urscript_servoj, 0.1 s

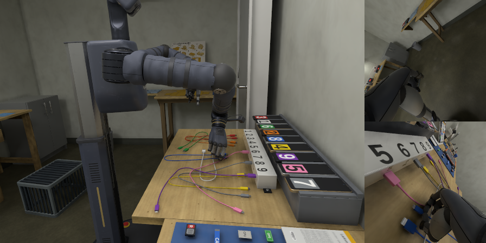R joints 82 13 -120 90 -91 97 -8, 416 -126 0, -20 2 -98, -11 -99 1, 0, tips 17 38 106, 20 52 108, 7 45 65, -10 42 57, -22 42 52. L joints 112 63 -130 111 -95 105 -28, 389 413 144, -18 -7 -98, 34 -94 0, 71, tips 15 12 123, 15 -104 124, 6 -43 74, -10 -40 67, -21 -39 60. Torso joints 709. Base. Camera 207 -1006 432, 7 96 -28, 99 -9 -5
servoj([1.4364, 0.2246, -2.0872, 1.5675, -1.5889, 1.6941, -0.1368]) # right
rq_move(255) # right
set_thumb([0.017, 0.038, 0.106]) # right
set_index([0.020, 0.052, 0.108]) # right
set_middle([0.007, 0.045, 0.065]) # right
set_ring([-0.010, 0.042, 0.057]) # right
set_little([-0.022, 0.042, 0.052]) # right
servoj([1.9476, 1.0912, -2.2708, 1.9422, -1.6565, 1.8299, -0.4909]) # left
rq_move(67) # left
set_thumb([0.015, 0.012, 0.123]) # left
set_index([0.015, -0.104, 0.124]) # left
set_middle([0.006, -0.043, 0.074]) # left
set_ring([-0.010, -0.040, 0.067]) # left
set_little([-0.021, -0.039, 0.060]) # left
set_torso([0.709])
set_base([0.000, 0.000, 0.0000])

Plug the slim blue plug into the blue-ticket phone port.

servoj([1.4621, 0.2431, -2.0736, 1.6380, -1.5695, 1.7138, -0.0933]) # right
set_thumb([0.019, 0.052, 0.098]) # right
set_index([0.022, 0.039, 0.099]) # right
set_middle([0.007, 0.045, 0.064]) # right
set_ring([-0.010, 0.043, 0.056]) # right
set_little([-0.021, 0.042, 0.052]) # right
rq_move(65) # left
set_index([0.016, -0.106, 0.124]) # left
set_ring([-0.010, -0.039, 0.067]) # left
set_little([-0.021, -0.039, 0.059]) # left
set_base([0.000, 0.000, 0.0002])
